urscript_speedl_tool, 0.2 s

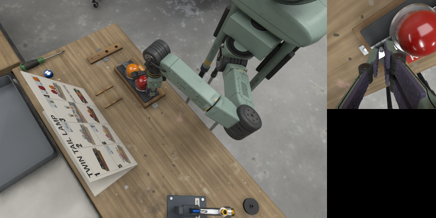R 40 781 445, 0 100 0, -12 0 99, 8. Camera 1714, 10 90 42, 99 -11 0

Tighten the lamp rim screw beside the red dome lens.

speedl(in_tool([0.006, -0.013, 0.000, 0.00, 0.00, 2.23]), a=5)
rq_move(255)
